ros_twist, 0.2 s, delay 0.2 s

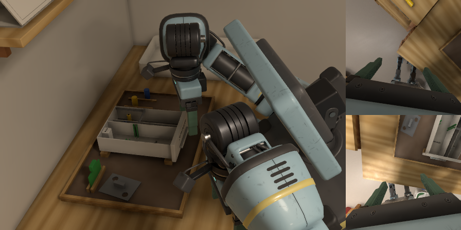R 405 -173 288, 0 0 -100, -5 -100 0, 89. L 412 132 282, 0 0 -100, 0 -100 0, 110. Base. Camera 586 615 903, -14 -79 -60, -97 23 -7

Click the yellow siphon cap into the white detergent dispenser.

right_twist: {linear: {x: 0.034, y: -0.210, z: -0.080}, angular: {x: 0.01, y: 0.00, z: -0.53}}
right_gripper: {position: 0.043}
left_twist: {linear: {x: 0.000, y: 0.000, z: 0.000}, angular: {x: 0.00, y: 0.00, z: 0.00}}
left_gripper: {position: 0.110}
cmd_vel: {linear: {x: 0.000, y: 0.000}, angular: {z: 0.00}}
